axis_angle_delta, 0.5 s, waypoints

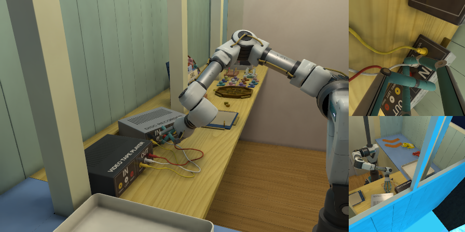R 673 -75 36, 69 -33 -64, 58 -28 77, 32, tips 0 52 156, 5 -4 198, -8 3 199. Camera 237 888 553, 35 -87 -36, -93 -36 -3

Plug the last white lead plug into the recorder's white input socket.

position: 0.1 0.0 0.1; rotation: -0.61 -0.68 -0.40 0.3; gripper: 5.0; thumb: 0.0 0.0 0.1; index: 1.3 1.6 0.2; middle: -0.9 0.7 0.0
